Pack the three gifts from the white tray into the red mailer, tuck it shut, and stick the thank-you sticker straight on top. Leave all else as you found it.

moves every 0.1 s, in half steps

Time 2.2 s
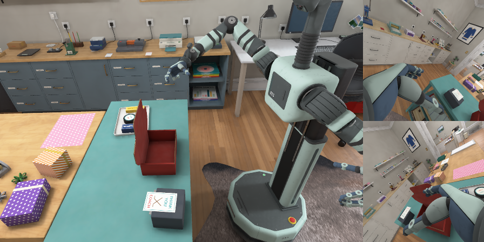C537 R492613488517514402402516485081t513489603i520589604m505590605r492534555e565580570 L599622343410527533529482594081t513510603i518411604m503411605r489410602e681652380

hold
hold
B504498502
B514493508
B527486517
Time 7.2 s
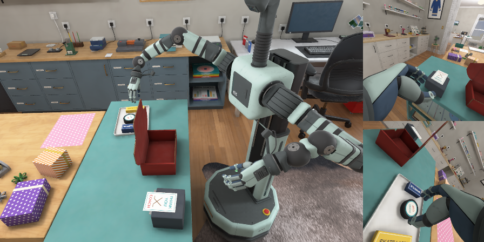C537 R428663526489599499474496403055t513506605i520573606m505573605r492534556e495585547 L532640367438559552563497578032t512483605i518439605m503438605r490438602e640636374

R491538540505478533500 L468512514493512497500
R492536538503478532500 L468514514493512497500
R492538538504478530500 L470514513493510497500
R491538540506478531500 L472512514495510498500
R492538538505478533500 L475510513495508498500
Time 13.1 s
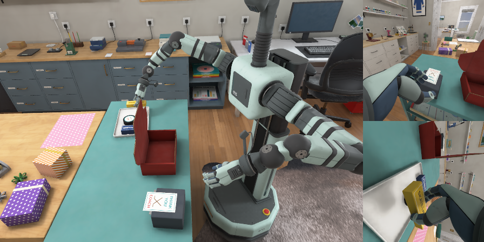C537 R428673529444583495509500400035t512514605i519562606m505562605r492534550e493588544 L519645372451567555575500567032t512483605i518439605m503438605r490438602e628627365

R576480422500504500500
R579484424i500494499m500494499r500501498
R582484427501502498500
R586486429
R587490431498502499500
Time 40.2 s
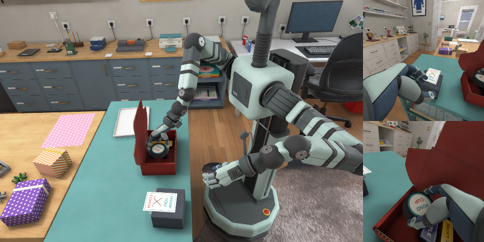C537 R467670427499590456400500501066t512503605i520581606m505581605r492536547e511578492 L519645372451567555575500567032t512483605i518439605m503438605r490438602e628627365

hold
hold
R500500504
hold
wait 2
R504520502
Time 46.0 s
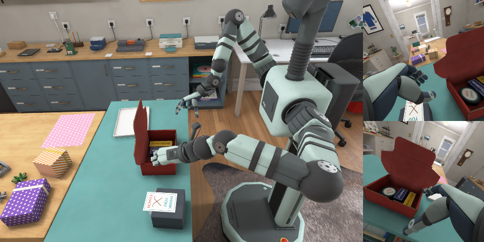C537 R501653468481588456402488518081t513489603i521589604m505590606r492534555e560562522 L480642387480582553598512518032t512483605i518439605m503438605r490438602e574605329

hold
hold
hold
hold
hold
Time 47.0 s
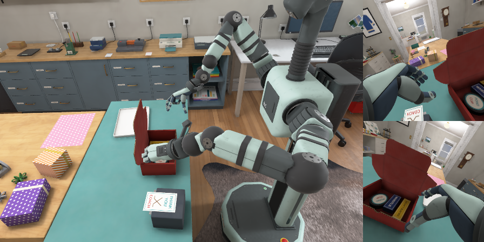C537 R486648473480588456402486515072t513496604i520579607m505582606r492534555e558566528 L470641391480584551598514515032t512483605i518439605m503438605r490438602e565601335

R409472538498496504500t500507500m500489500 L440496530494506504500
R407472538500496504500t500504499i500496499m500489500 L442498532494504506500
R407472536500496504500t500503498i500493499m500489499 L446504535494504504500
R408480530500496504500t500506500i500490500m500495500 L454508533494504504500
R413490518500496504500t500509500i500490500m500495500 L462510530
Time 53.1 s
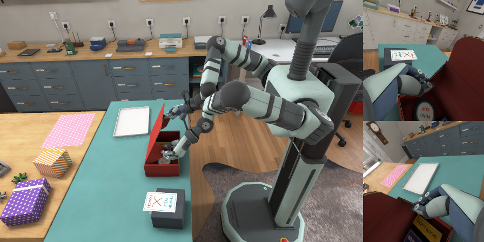C537 R475659469421537451465539585005t523529605i519542605m505550605r492536547e536587507 L477664414416548526517478596000t522465604i520454605m504454605r490459601e536588398

R530580500510480505500 L516560499478500505500e498532588
R524568498506486498500 L510538501488500501500e501522550
R514544495 Lt498481489r500501499
Rt501520489i495487494m501497500 Lt501484490i497517492
Rt503510494m501500501
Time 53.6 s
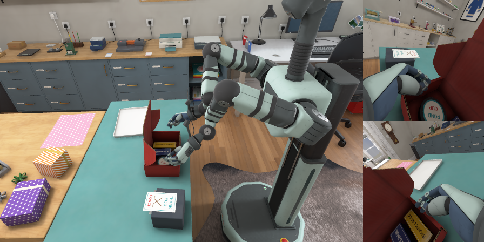C537 R478670469425538445456534583000t512550597i519538603m504536599r492536547e534593506 L478672414415549521518488598000t514455600i518453606m504462601r490460600e536593410

hold
Ri496491495m500498499
Ri496490495m500499500 Li503520491
Ri496491496 Lt502487492i503518493m500500501r500499501
R504494500506498498500t502506496i497494497m500501501r500500501 L502494496498504498500t501491494i502515494m500497502r500497501
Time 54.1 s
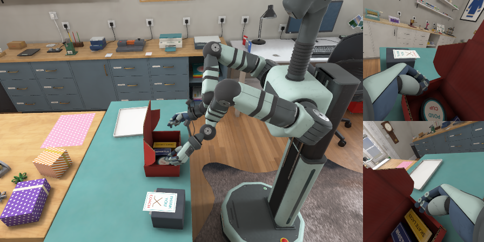C537 R478670468425537445456534583000t514550598i520538604m504535599r492536547e534593506 L479671414415549522518488598000t514455600i515451606m504462601r490460600e536593410

R504480502514494497500t500491503i500504499m500512504r500499504 L503478490494508494500t500506500i501504498m499490504r499491502e515462491
R506466504522490495500t498473508i502518501m501521506r500498506 L501466484489514489500t499523503i502490501m499483504r499482502e523442483
R506458506528488496500t498468508i501523501m500525505r500499505 L501458480487518487500t498529503i502485501m499480503r500485501
R504454506532486494500t497469508m500522505r500499505 L501454478485520485500t499523503i502486501
R504454506535486492500t498475505i501513501m500514503 L500452476485520485500m500491501r500493500
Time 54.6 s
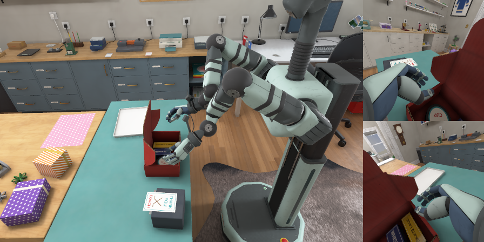C537 R479661470432552448450518584019t512525605i522557604m504557604r492534553e538583507 L479662410424559527530495595027t513481603i517439607m503443605r490443602e541579402

R504454506535486492500i499505501 L498452476485520483500i501498499r500495500
R501456508532486494500t500497500r500500501 L497452478485520483500t500501500i500500499
R497456512532486494500 L493452480483520483500t500499500
R491456513532486494500t501500499m501500500 L491454481483522485500i500501500
R485456517532484494500i499499500 L485456483485522485500t500499501i500501500
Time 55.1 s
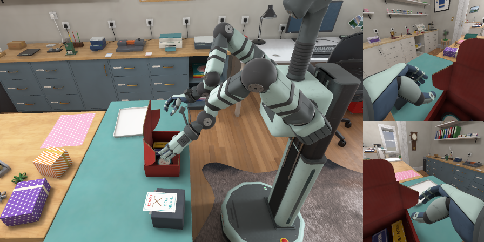C537 R478649473442570459439496579033t512517605i521562605m505562605r492534555e546572508 L478650405440574530547502588033t513484604i518437606m503439606r490438602e551567387

R479458521533486492500t501500499 L479462487485520485500t500499501
R471464520532486494500 L474470492485518485500
R463476512530486494500 L470480498487516487500
R462494502522490495500 L468494506493512491500
R463510490 L469508514
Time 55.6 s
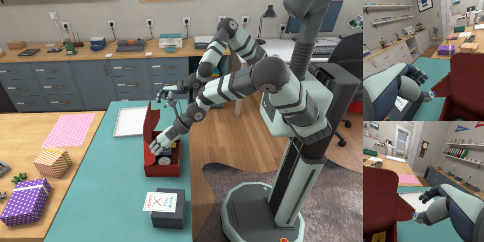C537 R470642477450583474430479568032t512517604i520561605m505562605r492534555e549569508 L471643403454584530560504580032t513483605i518438606m503439606r490438602e554565382

R471514486 L477514513
R488508493
L502502502
hold
hold
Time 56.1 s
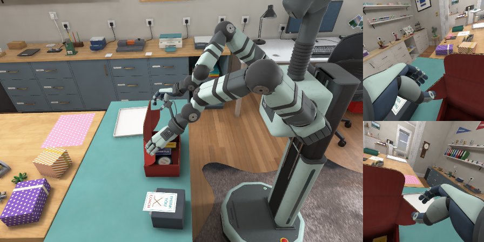C537 R466643475450583474429479568032t512517604i520561605m505562605r492534555e547571506 L468645405455584530561504579032t513483605i518438606m503439606r490438602e552567384

hold
R496512498t500501500i500499500m500498500 L496510504t500498500i500504500m500502500r500502500
R494520494500502500500t500505500i500496500m500495500 L492520505t500495500i500507500m500506500r500505500
R493526491 L490528507i500507500r500505500
R491530491500502498500t500504500i500496500m500495500 L489530509t500495500i500507500m500506500r500505500
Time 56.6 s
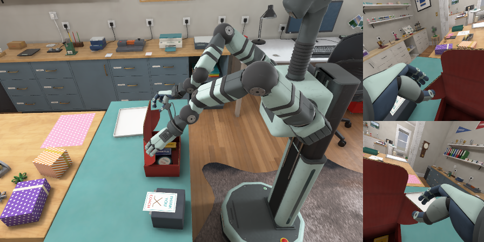C537 R465646474450583475430479568027t512519604i520559605m505559605r492534555e545573504 L466648405455584530561504579025t513480605i518443606m503442606r490441602e549569386

R493528491t500504500i500496500m500495500 L491526509500498498500t500495500i500507500m500506500r500505500
R494522494498502500500t500504500i500496500m500495500 L493522508i500507500m500506500r500505500
R498512496t500504500i500496500m500495500 L498512504500500500500t500496500i500508500m500506500r500506500
Rt500504500i500496500m500495500 L502506500t499495500i500508499m500506499r500506500
Rt500504500i500496500m500495500 Lt499495500m500506500r500506500
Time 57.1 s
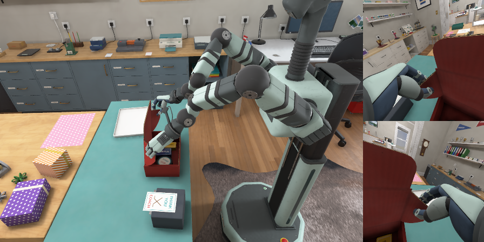C537 R463651473451583475431480569013t513526604i520552605m505551605r492534555e542577501 L464653407455584530560504580007t513473605i518454606m503452606r490450602e546572388

Rt500504500i500496500m500495500 Lt500495500i500503499m500506500r500506500
Rt500504500i500496500m500495500 Lt500495500m500504500r500506500
Rt500504500i500496500m500495500 L502500502
R504502500494508496500t500504500i500496500m500495500 L502500502504496498500t501489496i499507497m500503498r500506499
R506502496489516491500t500505500i500495500m500500499 L504500504506492496500t503479490i498514494m501507496
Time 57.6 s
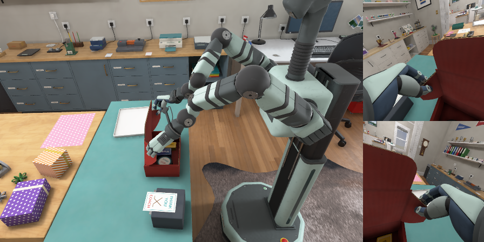C537 R463651472451583474432482571002t513531605i520546605m506545606r492534555e542577501 L464653407456584530559502580000t512469605i518457605m503457606r489457603e546572388

R509502493483524487500t500500499i500495500 L504500504508490495500t504471484i498518491m501509494r501505498
R511502491481528487500t501510496i499496498m499493496r500500499 L504500504512490495500t504472485i498516492m501508495r501505497
R509502491479528487500t502520491i497492495m499486494r500500497 L506500504514488495500i497517492m501508496
R509502491475526488500t504528486i496488493m498484492 L506500504514486493500r501504498
R508502493473524488500 L506500504514486493500
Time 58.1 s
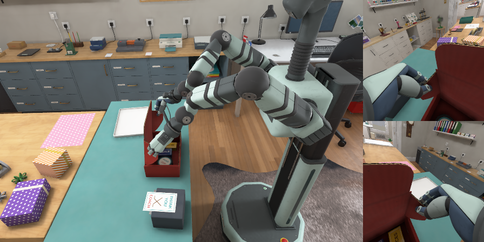C537 R465651470454584470450504586000t512533604i518543604m502543605r492534553e541578499 L464653408456583535550491586000t513468604i517458605m505458605r489459602e546573387

R506502494473524488500r500500498 L506502506516486493500
R507502492472526492500t504527486i501489495r500500498 L507502510520482493500
R507502488474528496500r500500498 L507502512524476494500
R507502486474528498500 L507502512526474496500
R507504484474526500500t503528485i500491495r500500498 L509504515526474500500
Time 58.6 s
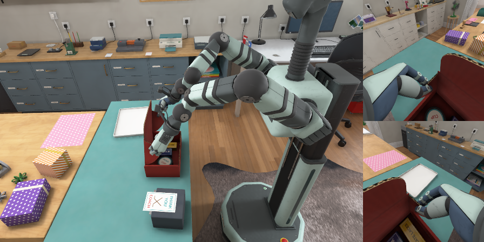C537 R466652468451578462473528592000t513533604i518543604m506544605r492534550e540580500 L465653410453578540532473591000t513469604i517458605m506457605r489458602e545574386

R509506485476526504500 L511506517526474504500m498510495r501504498
R511508483477526511500i498491496r500501498 L515508519528474508500
R517512483479524519500i497493497 L519514517525478514500
R521514483478520525500 L523516516523482520500
R525516486482512525500i498491496r500501499 L525518514521488523500
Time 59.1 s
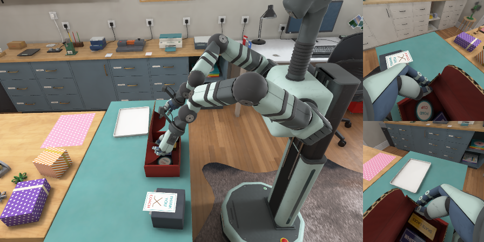C537 R469653466434565463491542590000t512532604i519543604m507547606r492535548e538583500 L468655412436565540514459590001t512470604i517458606m503455606r489456603e544575384

R523516487486506523500e493514512 L525518514517492523500
R515510489491500517500 L517514511513498515500
R507504492
Rt505528486i498491496m497481490
hold
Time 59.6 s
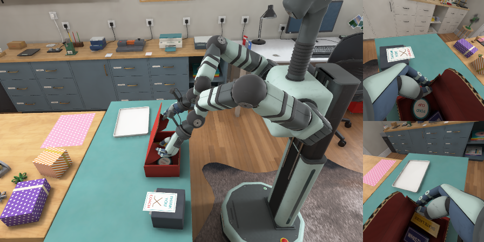C537 R472655465426556463490545589001t511532604i519543604m506548606r492536547e538584501 L471656412427555540515456588002t511470604i517457606m503454607r489456603e544576383

R503502492494496504500 L505506510
R512512493493494510500 L520518507501502508500
R524526496493490516500 L536536506497500516500
R532538498493484522500 L542548505489500517500
R534544500494480524500 L542552505481500515500
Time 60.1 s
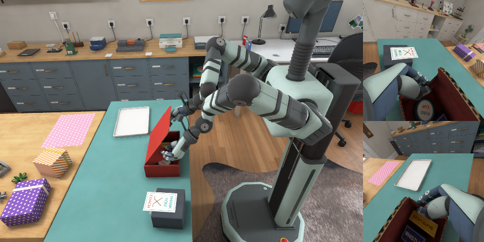C537 R477661465422546458479544587001t509533604i519543604m506549607r492536547e537586502 L477662412420550534517465592000t511468603i517458605m503456606r490457603e541579390

R532546500499476522500t509528486i498492496m498479488 L534552504475502512500t506472487i499516492m501512493r501507496
R528546500505474520500 L526550502473502510500e481544583
R524542498507476516500 L520544499475502508500e491540584
R520534497505480510500t512527486i499492497m497477486 L514536499480502507500m503508496r500502499e496536568
R514522497504486504500m497475485 L508522499488502503500
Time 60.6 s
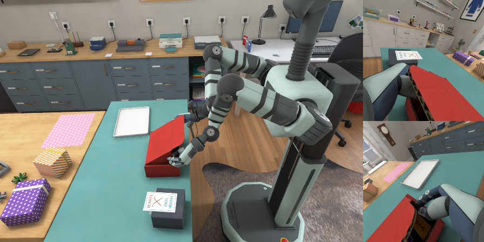C537 R481670466422537449460534585001t508532604i520544604m507549608r492536547e533594499 L482671411416548523520488597000t513468604i518457606m504458605r490459601e537589411

L504512500
L502508500500500500500i498517491m500510494
hold
Rt512529485i497493497
Rt512527487i497495498m498478487 Lt503474488i498514494m501507496
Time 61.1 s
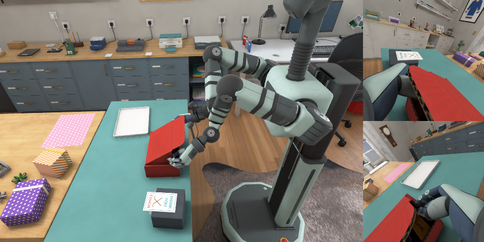C537 R481670466422537449459532585002t509532604i520543604m506549607r492536547e533594498 L482671411415548522519489598000t513468604i518458605m502458605r489459601e537590412

Rt512524490i498496499m498480489e498506530 Lt502478491i498512495m501506497r501502499
Rt512521491i499497499m498481489e495516542 Lt502481492i498511495m501505497r501501500
Rt509517494i500498499m498485492e495520544 Lt502483494i500510496
Rt503507498i500498499m499494497 Lt502484495m501504498
R508498499t498500500i499499500m501501501 Lt501485495i501510496
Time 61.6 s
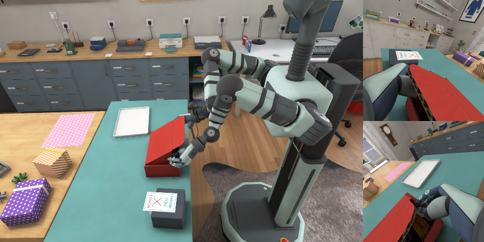C537 R482671466423537448458533585004t512530605i520545605m503548607r492536547e532599503 L482671411415548522519488597000t514469605i519457606m503458605r490459602e537590412

R510498499i499500500m503501501e505482508 Lt500486495i498509497
R510496499t498500499i499500499m501501500e504486504 Li498508497r499500500
R512494497t500500499i500500499m501501499 Lt499487495
R516492499t500498499i500501499m501502499
R527486510502486496500t501494500i500505500m501506498r500499502e514466531 Lr500501500
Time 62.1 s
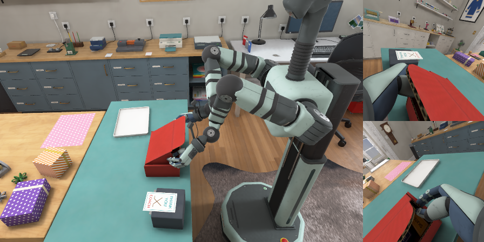C537 R485669466425538446457534583009t510529604i520548605m506553607r492536547e533596503 L482671411415548522519488597000t514469605i519458606m503457605r489458602e537590412

R539480523505472492500t502491501i500511500m500509498r500499504e529450582
R526484536507466490500t502489500i500513500m500509498r500499505e542452621 Li498507497r501502499
R501492542507466490500t502488500i500513500m499509499r500499505e556460632
R483494545507464492500t501488500i500511501m499509500r500499504e562470622
R475492544507462492500t501488500i500511501m500510500e563490612
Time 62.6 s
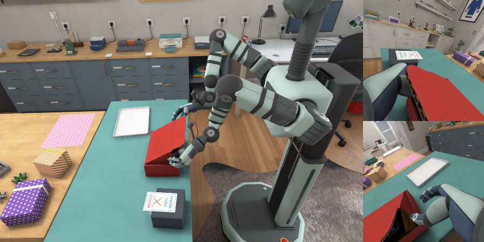C537 R487666475447547429436534569042t512512604i520566605m505567605r492534554e543585530 L482671411415548523519488597000t513469605i517458605m503458605r490459602e537590412

R467492538507460492500t500488500i500511500m500510500 Lt499487495r500501500
R460496529507460490500t500488500i500511500m500511500r500500501
R447496515507462492500t500489500i500511500m500511500
R438498500507462492500t500489500i500508501m500511500
R433500490509462491500t500490499i500510499m500511500 L502504498
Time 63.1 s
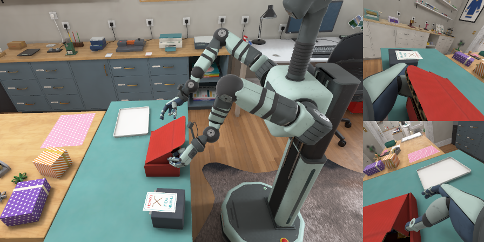C537 R475665479479554419418536545077t512494604i520583606m505584605r492534555e550588542 L482671411415548523519488597000t513469605i517458605m503458605r490459602e537590412

R429500483509464491500
R431500476507464490500i500504499
R440502466507464490500
R452504441507466492500i500501500
R464510413507468492500
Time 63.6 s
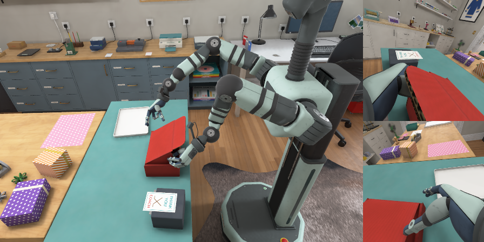C537 R459665469511561421411541519081t512490603i520589605m505589605r492534556e538594528 L482672411415548523519488597000t513469605i517458605m503458605r490459602e537590412

R475512394507470492500
R483514391506472494500
R494512403504478494500
R503512422502484496500
R506510440500490498500
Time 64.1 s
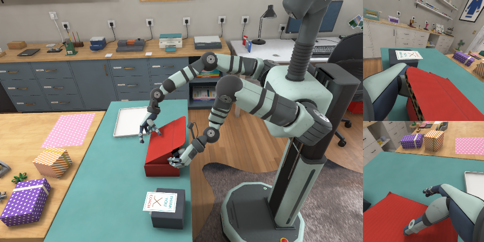C537 R457669444530563428411545502081t512490603i520589604m505589605r492534556e530604505 L482672411415548523519488597000t513470605i517459605m503458605r490459602e537590412

R507508452500494500500 Lt498487495
R506504468500496500500
hold
hold
hold
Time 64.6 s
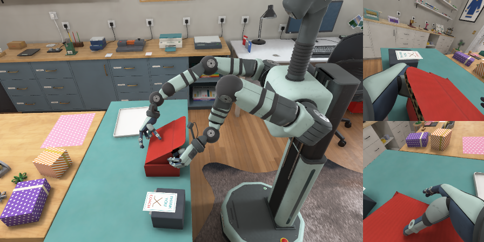C537 R457669439532563429411546500081t512490603i520589604m505589605r492534556e530607500 L482672411415548523519488597000t512470604i517459605m503458605r490459602e537590412

hold
hold
R504500500
hold
hold
R506504502 L504500500t499488496i500505498m501503498
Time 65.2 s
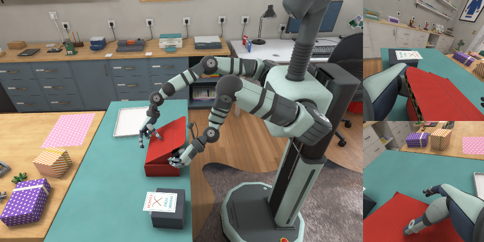C537 R458669439532563429411545500081t512490603i520589604m505589605r492534556e530607500 L482672411415548523520488597000t512470604i517459605m503458605r490459602e537590412

R508506505500502498500 L506500500t499494498i500502499m500501499
R510506505 L508500501t500501500i500499500m499500500r500499500
R510506505500502498500 L508498501m500499500
R508506505 L512494501i500498501m500499500r500499500
R508506505500502500500 L518492499500502500500t500500499m500498500r500499500e509484509
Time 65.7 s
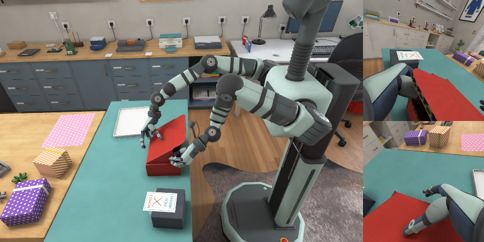C537 R459671440532562429412547501081t512490603i520589604m505589605r492534556e530606501 L484670411416548523520488597002t512472605i517458605m503457605r490458602e538589413

R508504503500502498500 L529488492496516500500t500501500i500496501m500498500r500498500
L537482482494528500500t500505500i500492500m500494500r500493500
R506502498500500498500 L537484478494534500500t500509500i500488501m500489500r500491500
R506502498500500496500 L529486480492536499500t500511499i500487500m500487500r500489500
R504504498 L523490483492538497500t500511499i500487499m500488500r500488500
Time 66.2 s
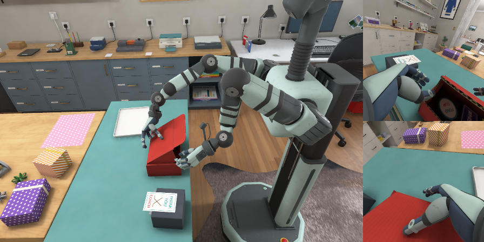C537 R460671440533561428413549502081t513490603i520589604m505589605r492534556e530606502 L492667408425552542546493589025t512482604i517445606m503444605r490447602e540582408

R504504498500500498500 L519492487492536497500t500510500i500488499m501489500r500486500
L517494489494530500500t500509500i500489499m501489500
R506502498500500498500 L515496491494522500500t500505500i500492500r500491500
L514498493494520500500t500502500m500496500
R504504500 L514498497496520500500t500499500e535486386
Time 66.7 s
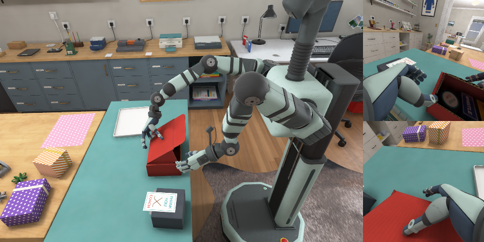C537 R460671440534561428414551502081t513489603i520589604m505589605r492534556e530606501 L495666406438555556565497576047t512492604i517432605m504432605r489432602e545575384

R504504500500500500500 L512494497496520500500t501498500e539496390
R504502500500500498500 L510490497494522500500e536504408
R504502500t498501500 L510490501494524500500t500499500e531510424
L514488501494530500500e533512428
R506504502500500498500 L520486501494536500500e540508432
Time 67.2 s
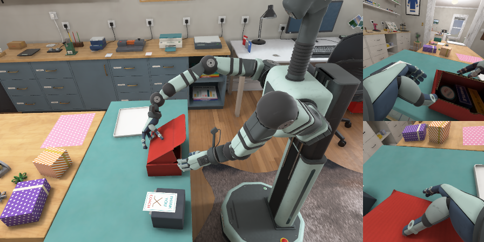C537 R460671440535560428415552502081t514489603i520589604m505589605r492534556e530607501 L499663406452558566580499560045t513490604i517432605m503432605r489431602e554576360

L528476506492538499500e550494447
R506504500500500498500 L537470514492538499500e550478467
R506502500500500498500t497501500 L543466523492538499500e549468485
R506502502500500498500 L542466529492538499500
Rt497501500 L536470534492538499500
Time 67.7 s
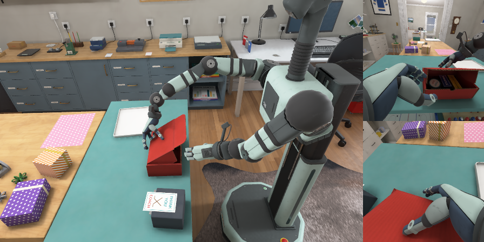C537 R461672440537559428416555502081t514490603i520589604m505589605r492534556e530608500 L509655411477563574596502529045t512490604i517432605m503432605r489431602e567571351

R504502502t497501500 L531474540492538497500
L524480562492536497500
L518484589492536499500
Rt497501499 L513492607492534499500
L507498611492534497500
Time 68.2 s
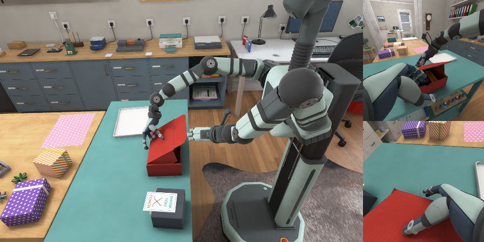C537 R461672440537559428416555502081t514490603i520589604m505589605r492534556e530608500 L514650431502569573600501496045t512490604i517432605m503432605r489431602e566564363

L503500600494530498500
Rt496503500 L505498584496526500500
Rt497504501 L505500552498516500500
Rt496505501 L503500520
hold
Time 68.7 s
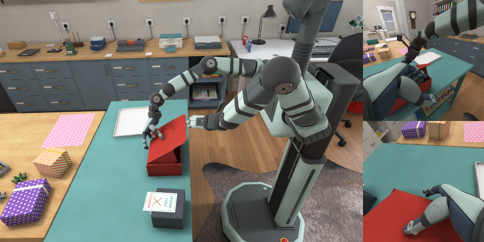C537 R461672440537559428416555502081t513491603i520589604m505589605r492534556e530607500 L515650446514571569598500480045t512490604i517432605m503432605r489431602e559562377

Rt495504500
Rt495503500
R502504500t496502500 L502502500
hold
hold
Rt497503500
hold
hold
Rt498502500
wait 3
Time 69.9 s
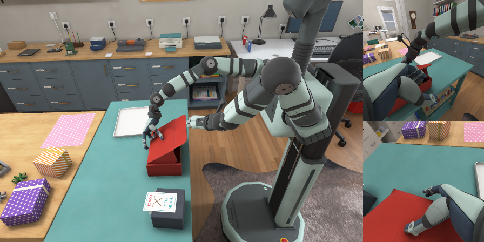C537 R461672440537559428416555502081t513493603i520589604m505589605r492534556e530608500 L515650446514571569598500480045t512490604i517432605m503432605r489431602e559562376

hold
hold
Rt498501500
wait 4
Rt499501500
hold
L496500506500498502500
L489498511500496504500
L489506513500496504500
L491516509500496506500
L494526506499498508500
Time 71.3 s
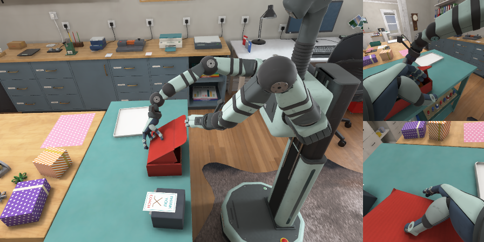C537 R461672440537559428416555502081t513494603i520589604m505589605r492534556e530608500 L512651448510571570599503483045t512490604i517432605m503432605r490433602e557563379

L494532502500500506500
L494534500502500506500
L494536498501498508500r498496499
Rt500497501 L494536498499500510500
Rt501496501m499495501 L492536497499500510500r498493499
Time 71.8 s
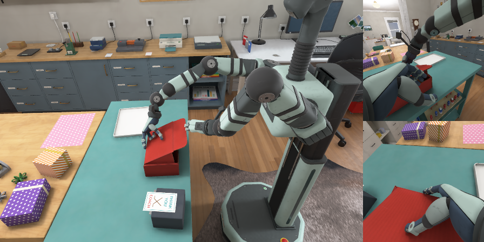C537 R460671440536560428416554502081t512493603i520589604m507596604r492534556e530608500 L512658449504572570598511484045t512490604i517432605m503432605r491436602e550570379

Rt501497500m498492502 L492536497499500510500r497492500
Rm497489503 L492538497501500510500r497490500
Rt500499500m496486503 L492538497501500512500
Rm496483504 L490538497501500514500r496490500
Rm495480504 L484538497501502518500r496490500
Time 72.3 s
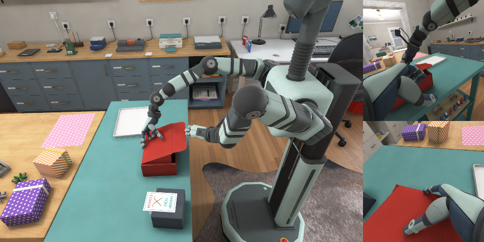C537 R460671440535560428415552502081t513489603i521591604m508601602r492534556e530608500 L511666449495572569596523484045t512490604i517432605m503432605r491434602e542582376

Ri498497501m495477504 L478540497501502520500
Rm495473505 L468538496501500518500r495490499
Rm494470505 L458530497501500514500
Ri499497501m495468504 L458516497501502510500r495490498
Ri501500500m497469503 L466504500501502508500
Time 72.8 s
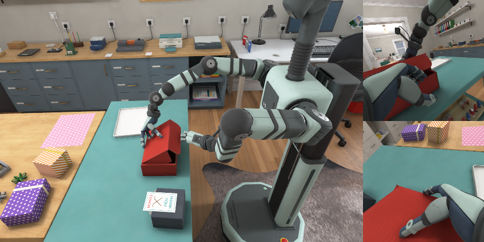C537 R459671441536560428415553502081t519483601i519588605m503592605r492533555e530608500 L504674448484570569592537484045t512490604i517432605m503432605r487432602e536597374

Rt492508503i501501500m499475501r500501501 L480498501r499491499
Rt492508503 L494498500r500493499
Rt493507502m500492499 Lr501495500
Rt494507502m500496500 Lr501497500
Rt494507502m501499500
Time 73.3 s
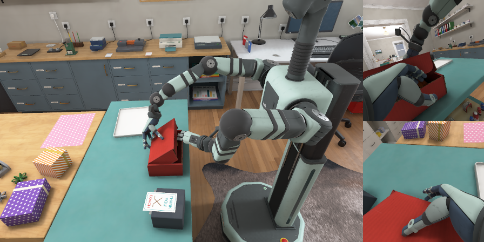C537 R461672440537559428416555502081t514488603i520589604m502576606r492534556e530608500 L501674448483570569591538484045t512490604i517432605m503432605r487427601e535598374

Rm501502500 Lr501499500
Rt494506501m502504500 Lr501500501
Rt494506501m502506500 Lr502500501
Rm503507500 Lr501500501
Rm502508499 Lr501499500
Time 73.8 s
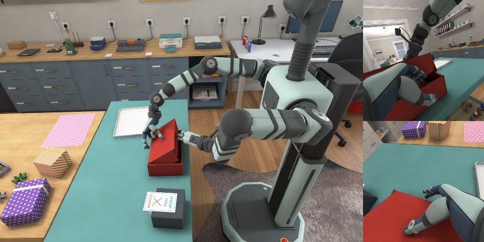C537 R461671440537559428416555502081t512490603i520589604m505584606r492534556e530608500 L501674448483570569591538484045t512490604i517432605m503432605r489430603e535598374

Rm501507499 Lr501499500
hold
Rt495504501 Lr500499500
Le505510480
Rt496503501 L500502502e509524450
